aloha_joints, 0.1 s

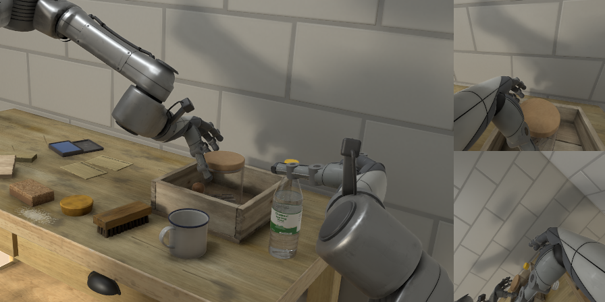R joints 23 33 0 105 -96 49 -125, 620 -136 250, 6 100 -4, 100 -7 -6, 104, tips 9 -10 133, 25 112 135, 7 113 135, -11 113 131. L joints 90 65 -99 109 -150 66 -30, 718 265 107, 58 -28 -77, -61 -78 -18, 104, tips 8 19 129, 25 -130 123, 6 -117 133, -11 -110 131. Torso joints 587. Camera 125 -623 488, 54 78 -32, 83 -56 6
[1.574, 1.132, -1.733, 1.902, -2.617, 1.158, -0.516, 1.00, 0.008, 0.019, 0.129, 0.025, -0.130, 0.123, 0.006, -0.117, 0.133, -0.011, -0.110, 0.131, 0.404, 0.579, 0.002, 1.833, -1.672, 0.847, -2.174, 1.00, 0.009, -0.010, 0.133, 0.025, 0.112, 0.135, 0.007, 0.113, 0.135, -0.011, 0.113, 0.131, 0.587]

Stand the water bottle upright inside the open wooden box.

[1.628, 1.205, -1.720, 1.982, -2.561, 1.182, -0.555, 1.00, 0.008, 0.018, 0.130, 0.025, -0.128, 0.125, 0.006, -0.118, 0.132, -0.011, -0.120, 0.128, 0.404, 0.579, 0.002, 1.832, -1.672, 0.847, -2.174, 1.00, 0.009, -0.010, 0.133, 0.025, 0.112, 0.135, 0.007, 0.113, 0.135, -0.011, 0.113, 0.131, 0.587]
